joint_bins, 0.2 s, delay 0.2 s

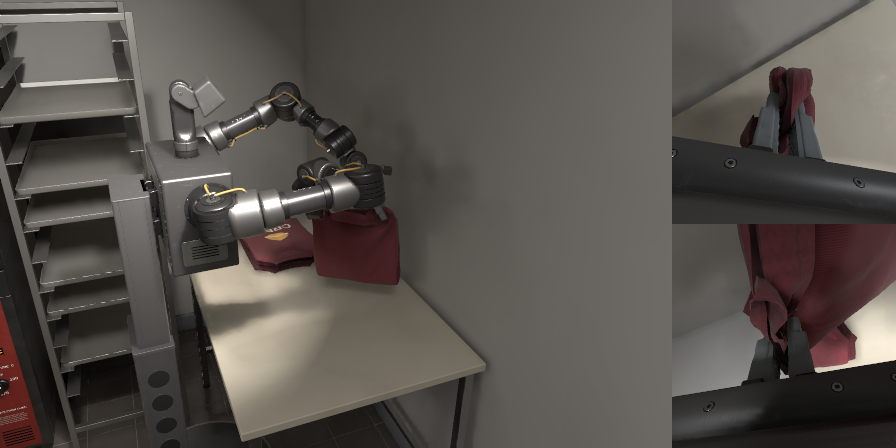R joints 97 10 -97 120 -51 -38 43, 484 100 336, 47 61 -64, -33 -56 -76, 9. L joints 117 -1 -126 84 -41 4 -44, 656 -22 340, 45 -24 -86, -67 -73 -14, 10. Torso joints 860. Base. Camera -145 -1463 1079, 36 83 -43, 92 -40 1

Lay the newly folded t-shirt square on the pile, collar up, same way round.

128 127 127 128 126 126 131 11 128 128 128 127 128 128 128 14 128 128 128 128
